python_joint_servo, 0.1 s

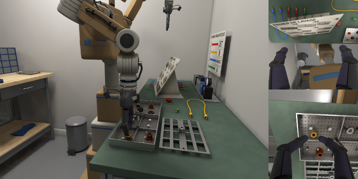R joints 69 86 -101 92 -58 -3 8, 235 -576 932, 0 0 -100, 5 100 0, 25, tips 0 -21 146, 0 20 146. L joints 153 4 -131 82 -73 66 -116, 374 166 1357, 0 0 -100, 0 -100 0, 126, tips 0 75 146, 0 -74 147. Torso joints 654. Base. Camera 340 -1101 1218, -15 96 -25, 99 16 1
right.servo_j([1.207, 1.504, -1.762, 1.611, -1.015, -0.049, 0.146])
right.gripper.move(0.025)
right.move_thumb(0.000, -0.021, 0.146)
right.move_index(0.000, 0.020, 0.146)
left.servo_j([2.672, 0.074, -2.289, 1.428, -1.267, 1.156, -2.032])
left.gripper.move(0.126)
left.move_thumb(0.000, 0.075, 0.146)
left.move_index(0.000, -0.074, 0.147)
torso.move(0.654)
base.move(0.000, 0.000, 0.000)

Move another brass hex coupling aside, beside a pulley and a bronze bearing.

right.servo_j([1.197, 1.497, -1.768, 1.605, -1.001, -0.048, 0.103])
right.gripper.move(0.026)
right.move_index(0.000, 0.021, 0.147)
